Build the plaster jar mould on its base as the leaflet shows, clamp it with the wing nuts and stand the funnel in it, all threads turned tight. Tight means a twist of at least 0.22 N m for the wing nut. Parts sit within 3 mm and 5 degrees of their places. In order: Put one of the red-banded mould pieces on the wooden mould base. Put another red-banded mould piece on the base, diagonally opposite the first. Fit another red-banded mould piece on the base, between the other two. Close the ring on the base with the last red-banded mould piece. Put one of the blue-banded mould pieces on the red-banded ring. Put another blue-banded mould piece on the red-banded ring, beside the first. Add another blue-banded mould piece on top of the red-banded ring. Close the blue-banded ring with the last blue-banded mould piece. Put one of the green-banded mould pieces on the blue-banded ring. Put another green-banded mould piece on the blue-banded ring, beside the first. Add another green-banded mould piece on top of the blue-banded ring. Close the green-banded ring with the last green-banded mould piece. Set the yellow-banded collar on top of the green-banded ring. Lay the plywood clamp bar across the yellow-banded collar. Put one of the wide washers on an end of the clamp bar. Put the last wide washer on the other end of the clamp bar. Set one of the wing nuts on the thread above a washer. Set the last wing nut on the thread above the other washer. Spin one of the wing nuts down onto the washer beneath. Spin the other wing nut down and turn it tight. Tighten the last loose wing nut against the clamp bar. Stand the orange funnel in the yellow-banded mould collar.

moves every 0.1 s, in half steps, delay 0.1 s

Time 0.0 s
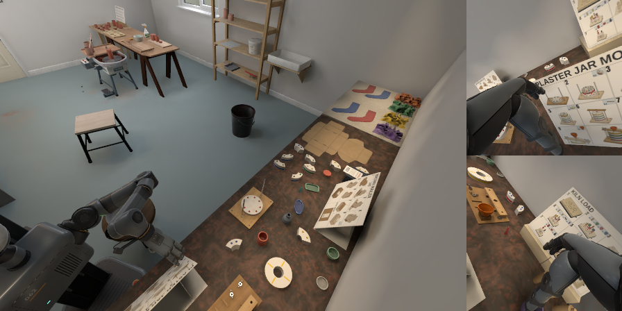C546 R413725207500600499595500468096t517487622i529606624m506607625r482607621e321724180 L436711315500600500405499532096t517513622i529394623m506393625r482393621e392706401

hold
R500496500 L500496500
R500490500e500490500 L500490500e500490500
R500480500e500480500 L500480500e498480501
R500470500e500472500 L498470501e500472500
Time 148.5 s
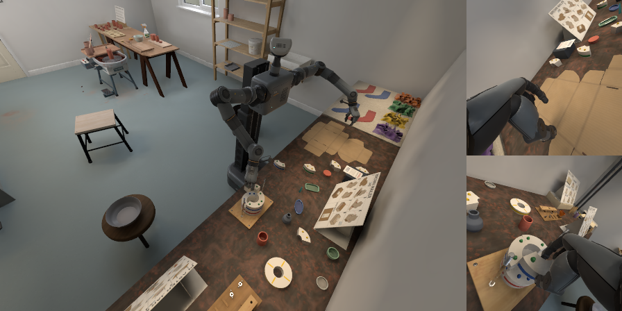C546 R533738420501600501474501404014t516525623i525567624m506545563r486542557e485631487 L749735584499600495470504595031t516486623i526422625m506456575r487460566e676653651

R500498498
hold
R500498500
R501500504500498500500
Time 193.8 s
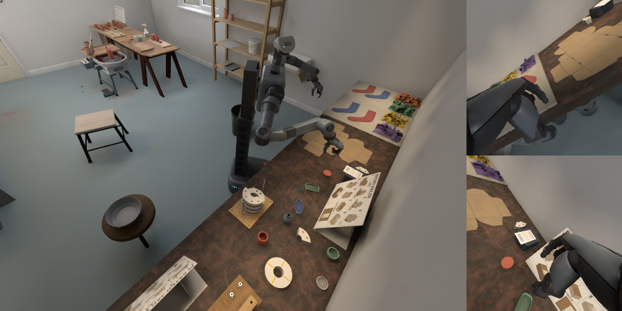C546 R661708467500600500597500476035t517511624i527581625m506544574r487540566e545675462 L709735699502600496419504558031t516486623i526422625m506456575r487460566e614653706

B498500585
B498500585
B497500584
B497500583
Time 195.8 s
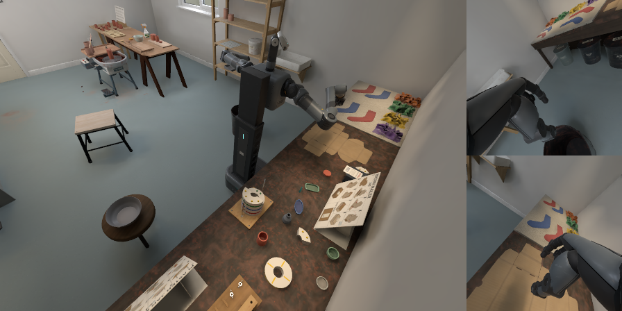C546 R712708597500600500576500565035t517511624i527581625m506544574r487540566e652676502 L551735772505600499406504467031t516486623i526422625m506456575r487460566e488653696

hold
hold
R505490493t500497500i500503500 B500500500
R511482485498500500500t500496500i500504500
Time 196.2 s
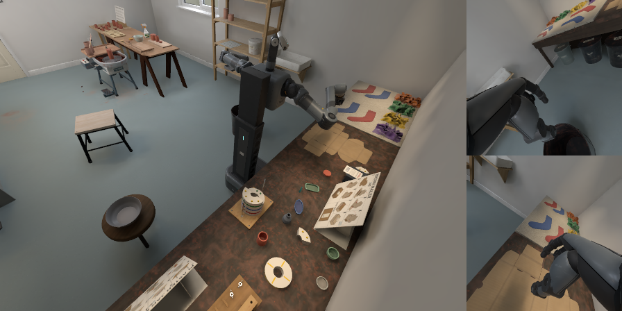C546 R712708598500600500575500566035t517511624i527581625m506544574r487540566e653676503 L550735771505600499406504466031t516486623i526422625m506456575r487460566e486653695

R527488465496498498500
R547500442496498498500
R565518420494498499500
R576534407490498497500
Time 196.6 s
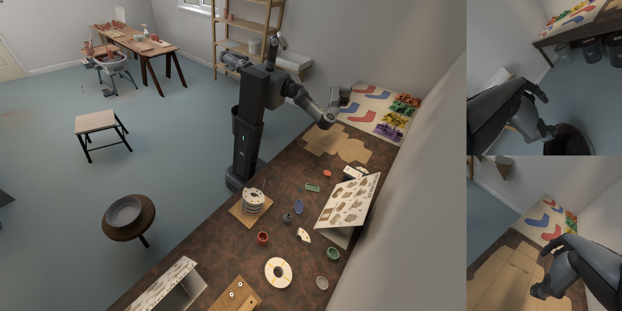C546 R720706588501600497575502566040t517508624i527585625m506544574r487540566e651676502 L550735771505600499406504466031t516486623i526422625m506456575r487460566e486653695

R578542403488498497500e491494491
R575546399486496497500e495492494
R569548397486496495500e496496496
R561550394485496493500e496498496
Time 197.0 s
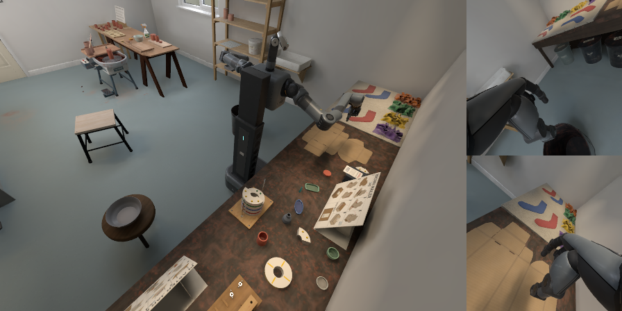C546 R737716565502599487573507568040t517508624i527585625m506544574r487540566e649675501 L550735771505600499406504466031t516486623i526422625m506456575r487460566e486653695

R552552389485496493500e493500495
R544552386486496495500
R536550382484496495500
R527550381483496493500
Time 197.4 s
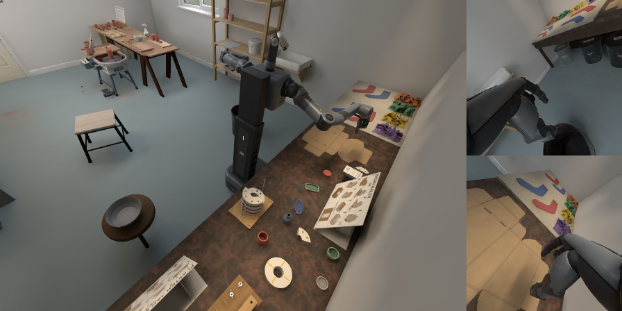C546 R748727540506597477571512570041t517508624i527585625m506544574r487540566e648675500 L550735771505600499406504466031t516486623i526422625m506456575r487460566e486653695

R519552378485498493500
R511550377486498495500
R503550377488498495500
R499552378490496495500e488504495
